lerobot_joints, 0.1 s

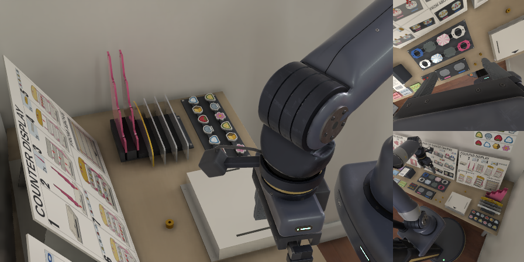R joints -31 19 86 0 75 31, 409 210 261, 0 0 -100, -1 -100 0, 110. Torso joints 495. Base. Camera 591 583 788, -15 -75 -65, -98 18 3
{"j1.pos": -31.0, "j2.pos": 18.9, "j3.pos": 86.0, "j4.pos": 0.0, "j5.pos": 75.1, "j6.pos": 31.3, "grip.pos": 100, "t1.pos": 495.2, "forward.pos": 0.0, "left.pos": 0.0, "turn_left.pos": 0.0}

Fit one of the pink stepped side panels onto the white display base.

{"j1.pos": -26.2, "j2.pos": 17.6, "j3.pos": 88.0, "j4.pos": -0.1, "j5.pos": 74.5, "j6.pos": 31.6, "grip.pos": 100, "t1.pos": 495.2, "forward.pos": 0.0, "left.pos": 0.3, "turn_left.pos": 0.0}
